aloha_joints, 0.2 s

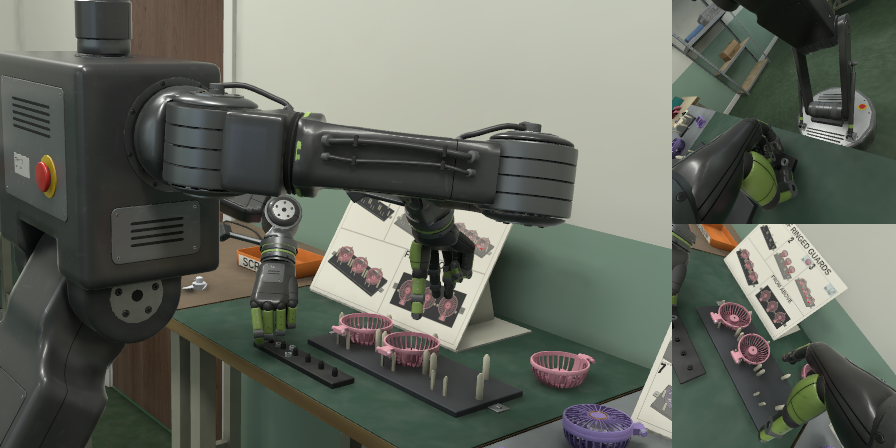R joints 86 46 -99 117 51 -56 55, 469 -105 151, 1 -1 -100, 88 48 0, 96, tips 15 -12 123, 24 101 126, 6 106 126, -10 40 66, -21 39 59. L joints 63 47 -91 86 111 -72 -101, 380 198 7, 0 0 -100, 64 76 0, 11, tips 17 -29 106, 18 -65 108, 6 -44 74, -10 -41 66, -21 -39 60. Torso joints 461. Base. Camera -434 -1047 555, 60 77 -22, 80 -60 3
[1.100, 0.822, -1.580, 1.508, 1.944, -1.254, -1.763, 0.11, 0.017, -0.029, 0.106, 0.018, -0.065, 0.108, 0.006, -0.044, 0.074, -0.010, -0.041, 0.066, -0.021, -0.039, 0.060, 1.498, 0.810, -1.733, 2.050, 0.891, -0.976, 0.958, 1.00, 0.015, -0.012, 0.123, 0.024, 0.101, 0.126, 0.006, 0.106, 0.126, -0.010, 0.040, 0.066, -0.021, 0.039, 0.059, 0.461, 0.000, 0.000, 0.000]

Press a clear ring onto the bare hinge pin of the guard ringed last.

[1.092, 0.817, -1.580, 1.498, 1.942, -1.251, -1.770, 0.11, 0.017, -0.028, 0.106, 0.018, -0.065, 0.108, 0.006, -0.044, 0.074, -0.010, -0.041, 0.067, -0.021, -0.039, 0.059, 1.498, 0.810, -1.733, 2.050, 0.891, -0.976, 0.957, 0.99, 0.016, -0.011, 0.123, 0.024, 0.105, 0.124, 0.007, 0.106, 0.126, -0.010, 0.040, 0.066, -0.021, 0.039, 0.060, 0.461, 0.000, 0.000, 0.000]
